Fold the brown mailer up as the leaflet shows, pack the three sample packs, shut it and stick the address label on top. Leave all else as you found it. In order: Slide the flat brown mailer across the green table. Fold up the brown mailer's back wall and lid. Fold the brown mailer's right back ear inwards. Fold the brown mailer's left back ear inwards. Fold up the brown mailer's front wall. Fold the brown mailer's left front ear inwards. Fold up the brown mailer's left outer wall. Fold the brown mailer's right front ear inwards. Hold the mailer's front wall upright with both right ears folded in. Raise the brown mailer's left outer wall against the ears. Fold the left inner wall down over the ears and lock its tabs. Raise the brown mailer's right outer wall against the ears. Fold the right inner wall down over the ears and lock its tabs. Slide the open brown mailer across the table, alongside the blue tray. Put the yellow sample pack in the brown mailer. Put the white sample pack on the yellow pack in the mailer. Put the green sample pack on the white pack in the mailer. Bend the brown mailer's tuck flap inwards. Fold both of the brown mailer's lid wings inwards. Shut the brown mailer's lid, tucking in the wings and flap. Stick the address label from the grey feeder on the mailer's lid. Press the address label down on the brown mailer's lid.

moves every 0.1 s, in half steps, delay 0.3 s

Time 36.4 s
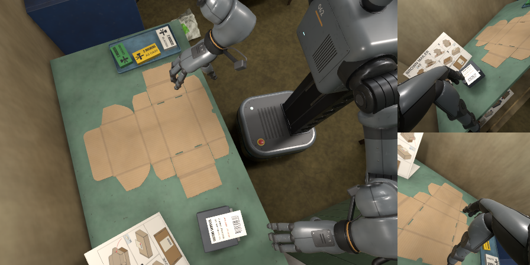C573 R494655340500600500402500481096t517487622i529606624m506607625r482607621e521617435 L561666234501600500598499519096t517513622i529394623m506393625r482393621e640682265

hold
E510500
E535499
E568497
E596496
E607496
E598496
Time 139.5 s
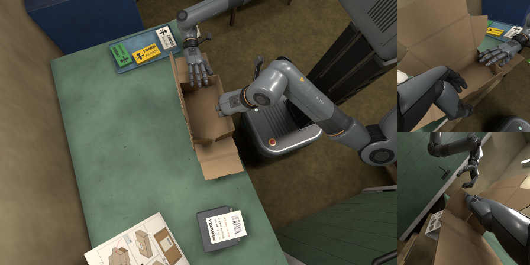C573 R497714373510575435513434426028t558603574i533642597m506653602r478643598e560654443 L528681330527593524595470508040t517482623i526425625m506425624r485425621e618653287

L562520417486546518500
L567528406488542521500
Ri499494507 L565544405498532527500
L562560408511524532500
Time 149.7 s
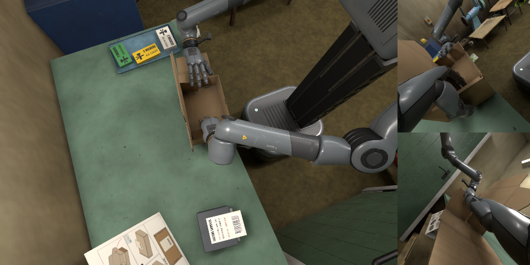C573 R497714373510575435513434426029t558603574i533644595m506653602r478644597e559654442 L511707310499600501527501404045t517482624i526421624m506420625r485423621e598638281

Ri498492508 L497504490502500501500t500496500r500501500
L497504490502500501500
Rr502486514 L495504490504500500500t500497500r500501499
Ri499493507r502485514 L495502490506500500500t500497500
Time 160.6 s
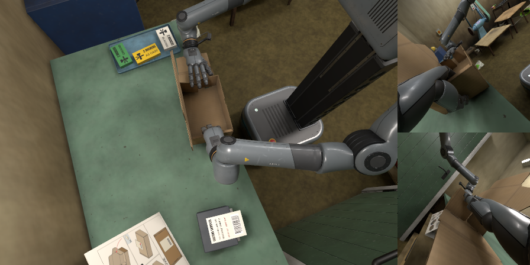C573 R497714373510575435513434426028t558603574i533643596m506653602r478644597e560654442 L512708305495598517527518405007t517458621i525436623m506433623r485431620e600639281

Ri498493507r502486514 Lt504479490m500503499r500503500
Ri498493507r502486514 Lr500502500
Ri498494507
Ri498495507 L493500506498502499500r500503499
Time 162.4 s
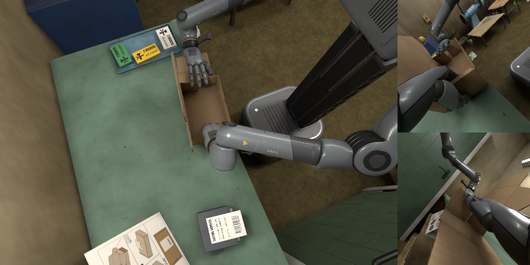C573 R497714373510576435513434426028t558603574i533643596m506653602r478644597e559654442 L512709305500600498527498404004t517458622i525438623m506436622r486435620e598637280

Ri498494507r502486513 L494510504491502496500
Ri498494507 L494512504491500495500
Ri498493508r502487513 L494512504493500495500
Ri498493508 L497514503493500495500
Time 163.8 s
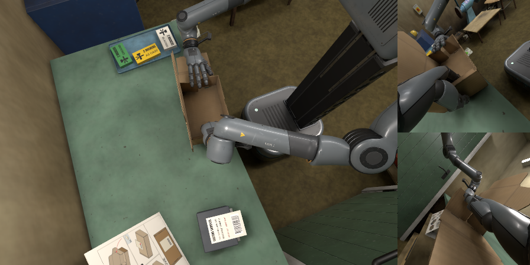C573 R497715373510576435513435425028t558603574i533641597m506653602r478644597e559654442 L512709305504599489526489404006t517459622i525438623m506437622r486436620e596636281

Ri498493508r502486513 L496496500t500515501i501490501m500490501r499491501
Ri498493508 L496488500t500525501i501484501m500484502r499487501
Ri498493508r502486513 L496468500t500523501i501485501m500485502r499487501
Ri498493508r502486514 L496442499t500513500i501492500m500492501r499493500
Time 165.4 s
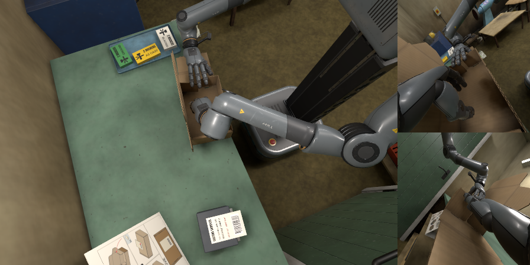C573 R497715373510575435513434426028t558603574i533643597m506653602r478644597e560654442 L503700325502600500541499409050t517486623i527420625m506420624r484419621e593637285

R503492508510504495500i498496504r502489511 L498522499
R508484518512508496500i499499501r502490509 L501526498
R518480541519516497500i500504496r501492507 L501530498
R534478573529526498500i501506494r501497503
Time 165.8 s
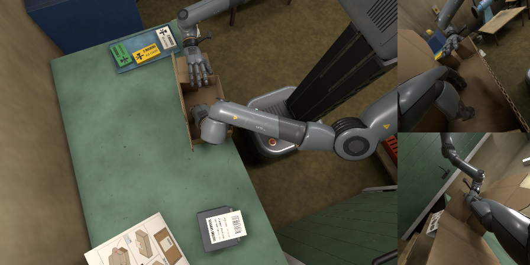C573 R497713374511577437513436424026t558603574i533638601m506653602r479640601e561655444 L503711325501600500540499409050t517487623i527421624m506421624r484419621e592640289

R549476594534532500500r499507493 Lt499497501i500498501m500498501
R558474600538536502500i500503497r499510490 L502530494t499496501i500497501m500497501
R566484590536538501500r499509491
R575518566527534498500r499508492 Lt499495500i500496501m500497501
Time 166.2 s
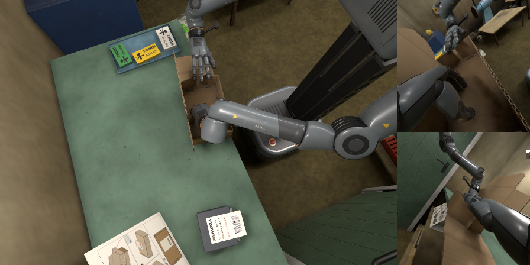C573 R502709383504585447503447415027t558603574i533639600m506653602r480630610e574656458 L503711325501600500540499408051t517489623i526422624m506422624r484419621e592640290

R583556545516532498500 Lm500497501
R583582535504532500500 Lt499495500i500496501m500497501
R573594528495530502500 Li500495501m500497501
R548602519490524503500 Lt498495500m500497501
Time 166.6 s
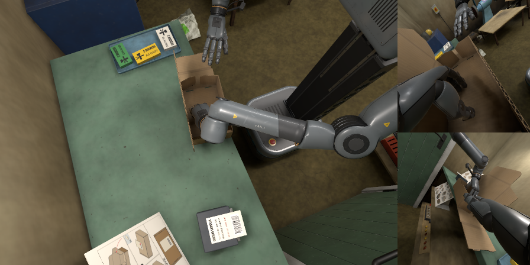C573 R517707404493595470478469407028t558603574i533642597m506653602r478642600e600648477 L503711325501600499540499409051t517488624i526422625m506421624r484419621e592640290

R519596507492516503500 Lt498495500i500495500
R481570495 Lt498495500
R449542482498502499500
R430516475
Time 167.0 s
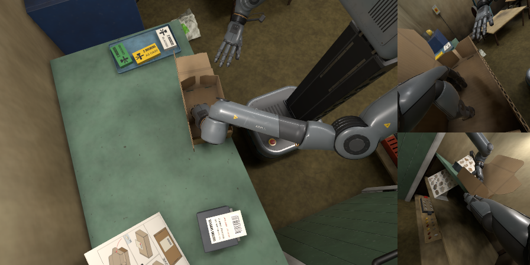C573 R533725410485594471459467415028t558603574i533642597m506653602r478644597e620647473 L503711325501600500540499409050t517487624i526421625m506420625r484419621e592640290

R434504476
R460500487 Lt498494500
R484502496 Lt498494499i501495500
hold
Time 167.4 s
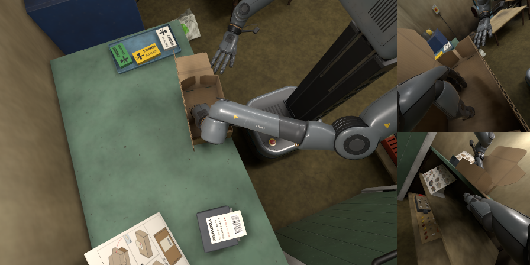C573 R525735407483593469457464417028t558603574i533642597m506653602r478644597e612653468 L503711325501600499541499409051t517487624i526421625m506420625r484419621e592640290

hold
hold
Li500495500
R494506498 Lt497494500
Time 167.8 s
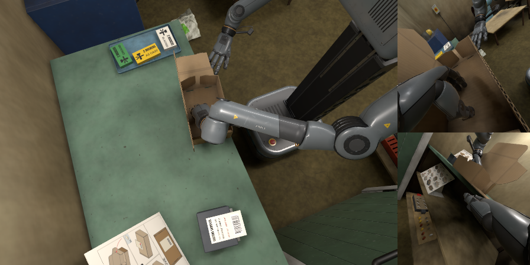C573 R520735406483594469457465417028t558603574i533642597m506653602r478644597e608655467 L503711325501600500541499409051t517487623i527420624m506419624r484419621e592640290

R493506497
Lt497493500
Li500497501
hold
Li500498501
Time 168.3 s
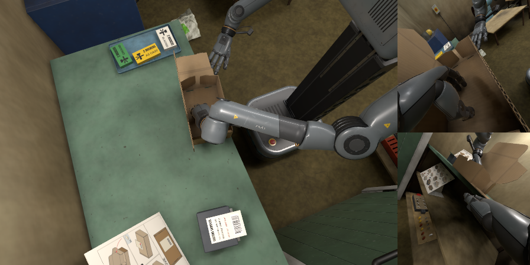C573 R520735405483594469457465417028t558603574i533642597m506653602r478644597e608655467 L503711325501600499541499409052t517488623i527418624m506420624r484419621e592640290

R494486500 Lm500498501
R492458499 L501530498499500497500
R483438495503496499500 Li500499500
R468434488503492497500 Lt498493500
R458436481505484498500m500501498
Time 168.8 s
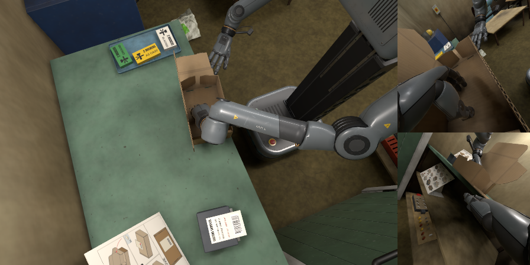C573 R520734405483594469457465417028t558603574i533642597m506653602r478644597e608655467 L503711325501600500541499409051t517487624i527419625m506420625r484419621e592640290

R450436474508476497500m500501498
R447440466511470494500m500501498 Li500499500m500498501
R447446460516468493500 Li500500501
R449452459514468497500i500503497 Li500501500
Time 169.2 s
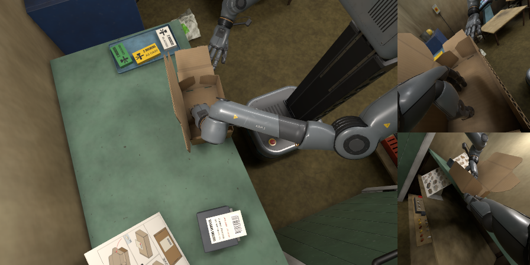C573 R516720404486595471462468413026t558603574i533640599m506652603r478644597e605652472 L503711325501600499541499409051t516486624i527419625m506420625r484419621e592640290

R456454459508468497500i500503496m500499501 Lm500498501
R463454473499474497500i500503496m500499501 Lt499494499
R474454490487482499500m500500501
R485466501485490501500i500501500
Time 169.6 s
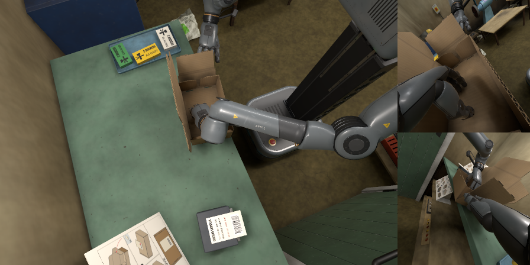C573 R506708397495598479482478404027t558603574i533641598m506652602r478645597e585650473 L503711325501600500541499409050t516486624i527419625m506420625r484419621e592640290

R491486501i500499501m500502498
R494500498498498499500m500503496 Li500501500
Ri500499501m500504496
Li500502500
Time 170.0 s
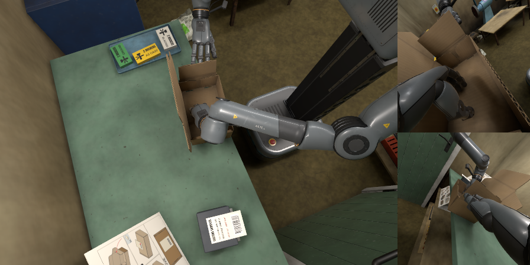C573 R501698394498596473497473404028t558603574i534644594m506650604r478645597e577648471 L502711325501600500541499409051t516487623i527419625m506420624r484419621e592640290

Rm500502497 Lt500494500
Rm500499500
Rt505497502i500498503 Lm500497502
Rt520479513i499489512m500492507r500497503 Lt500493500
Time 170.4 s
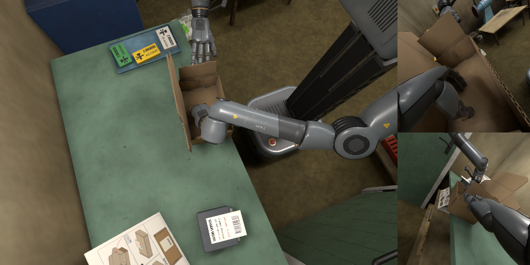C573 R501698394498596472498472404029t558603574i533643596m506654601r478645597e576648471 L502711325501600500541499409051t516487623i527419625m506420624r484419621e592640290

Rt520451531i497477520m500484512r501489511 Li500503501
Rt497423544i496469522m500470516r502482515
Rt453410538i497478514m500468513r503475517
Rt441429519i498485508m500475506r503473514 Lm500496501
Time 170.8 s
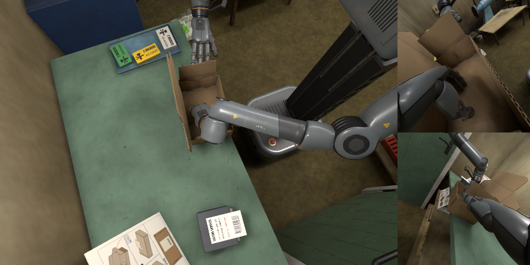C573 R501698394498596472497472404030t565598577i533640600m506649607r478644597e576648471 L502711325501600499541499409051t516487623i527419625m506421624r484419621e592640290

Rt456461503m500485502 Li500503500
Rt480482496m500491500 Lt501494500
Rt492493498 Lm500496501
Li500503499
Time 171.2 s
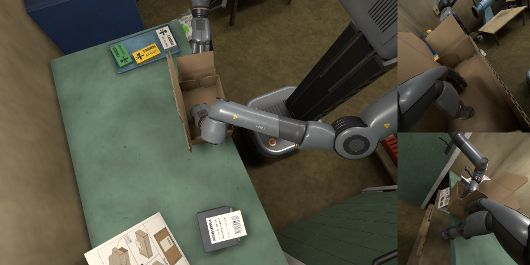C573 R501698393498596472497472404091t538504626i530610622m506612625r481617617e576648471 L502711325501600500541500409050t516486624i527420625m506421625r484419621e592640290

Lm500495501
Rt500501501i500497501m500497500r500499500
R491494490498498499500t500507502i499489502m500493500r501493500 Lt501494499
R487482478494492498500t500512502i499485501m500489500r501488500
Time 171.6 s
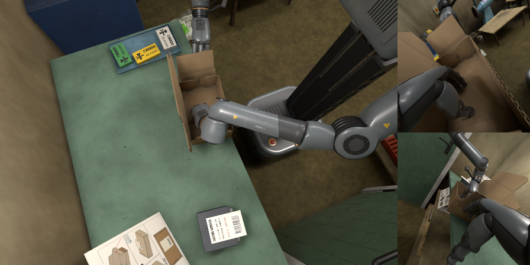C573 R501698393498596472498472404096t517487622i529606623m506604625r482607621e576648471 L502711325501600500541499409050t516486624i527419625m506421625r484419621e592640290

R486472471490490498500t500513501i499487500m500488500r501488500
R484470468488490498500t500513500i499490499m500488500r501488500
R485472468488488498500t500510500i499489500m500488500r501488500 Lt501494500
R483470467489488500500t500511500i499494500m500495500r501488500
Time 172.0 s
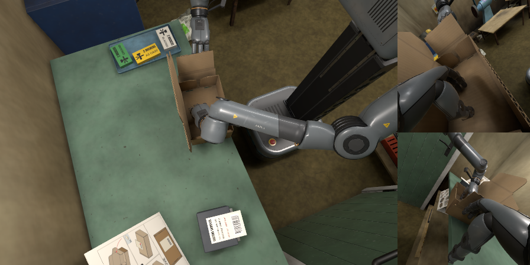C573 R501696392499595470500470405086t517493623i528596625m506596625r483600621e575648470 L502711325501600499541499409049t516486623i526421624m506420624r484419621e592640290

R483470467489490500500t500505500i499495500m500496500r500495500 Li500501500
R485472468490490498500t500504500r500496500 Li500501501m500495502
R484472470488488498500t500499500i500499500m500499500
R485472468488488498500t500507500i500496500m500498500
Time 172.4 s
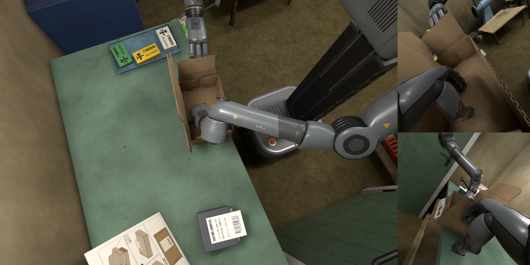C573 R498689385503592462508462408058t517508624i527582625m506582625r484585621e569648467 L502711325501600499541499409049t516486623i527421624m506420624r484419621e592640290

R489482463494492498500t500515498i499491499m500496499r500499500
R499498454504496500500t501521497i499488499m500495499
R503512449510500502500t500496500i500503500m500503500 Lt502495500i500500501
R506518446514500503500m500505501 Lt502495501i500499500
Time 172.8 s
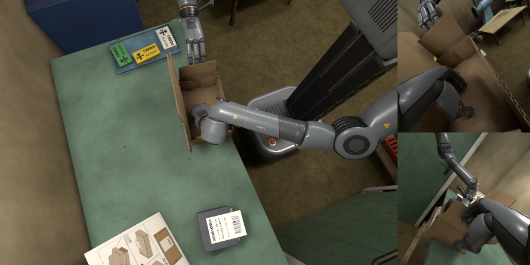C573 R496681378507589455515454412052t517512624i527580625m506579625r484581621e563648462 L502711325501600500540500409049t516486623i526421625m506420625r484419621e592640290

R506528451518500503500m500506501
R504538457522500504500m500505501 Lm500495501
R500548466525500503500m500502500
R499556476526500504500i500502501 Lt502496500
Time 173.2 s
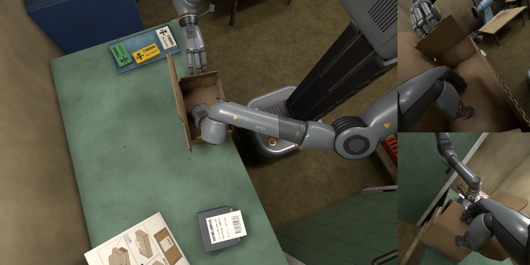C573 R498682368507591460517460410043t517518623i526577624m506578624r484581621e560649458 L502711325501600500540500409049t517486623i526421625m506420625r484419621e592640290

R498562484528500505500m500499500
R496564488526502504500 Lt502497500
R495562490526502504500i500499500
R497562492526500504500m500499501
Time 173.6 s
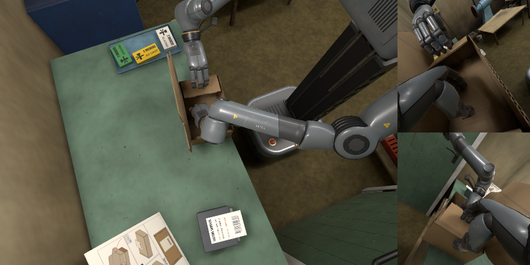C573 R499691362504597476518476405051t517513624i527580625m506582624r484581621e556648453 L502711325501600499540499409049t517485624i527420625m506420625r484419621e592640290

R496548494520500504500 Lt502498500
Rm500498500
Lm500496501
R496504500i500499499
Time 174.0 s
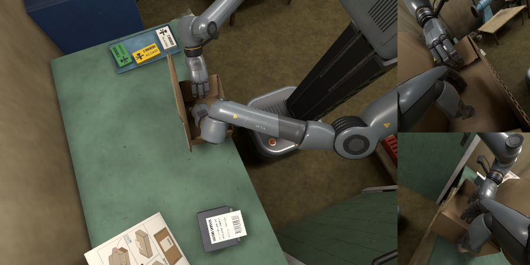C573 R499703360501600496518496402052t517513624i527580625m506581625r484581621e553648447 L502711325501600499540499408049t517485624i527420625m506420625r484419621e592640290

Rt500501500
Rt500505500m500499500r500495500 Lt502498499i500499500
R495504502 Lt502499499
R494506504t500505500i500500501r500495500
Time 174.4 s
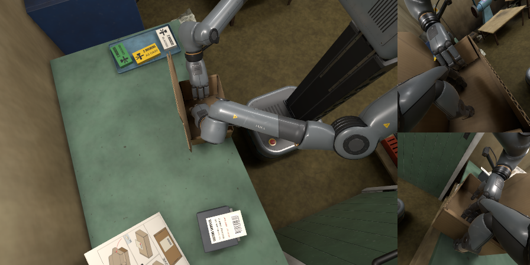C573 R499706360499600499518500402051t517513624i527580625m506581625r484581621e553649446 L502711325501600499540499408049t517486624i527420625m506420625r484419621e592640290

R493506506t500504500r500501500 L503530497
Rt500504500r500501500 Lt502498501
R494504504
R493506506t500503500
